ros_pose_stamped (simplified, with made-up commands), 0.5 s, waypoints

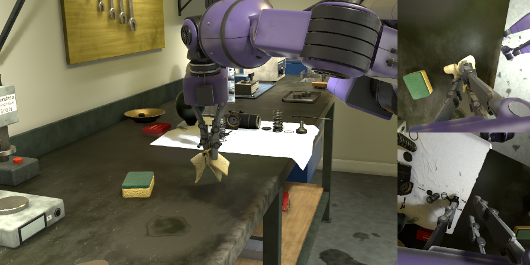R 430 -400 161, 0 0 -100, 50 86 0, 35. L 555 -122 98, -8 -9 -99, -93 36 4, 5. Camera 842 808 383, -26 -93 -25, -96 28 -3
right_pose: {position: {x: 0.4303, y: -0.3997, z: 0.1608}, orientation: {x: 0.260, y: 0.966, z: 0.000, w: 0.000}}
right_gripper: {position: 0.0354}
left_pose: {position: {x: 0.5546, y: -0.1217, z: 0.0985}, orientation: {x: 0.566, y: -0.823, z: 0.014, w: 0.056}}
left_gripper: {position: 0.0052}

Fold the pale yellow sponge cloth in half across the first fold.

right_pose: {position: {x: 0.4302, y: -0.3995, z: 0.1607}, orientation: {x: 0.260, y: 0.966, z: 0.000, w: 0.000}}
left_pose: {position: {x: 0.5618, y: -0.1103, z: 0.0948}, orientation: {x: 0.723, y: -0.660, z: 0.005, w: 0.203}}
left_gripper: {position: 0.0074}
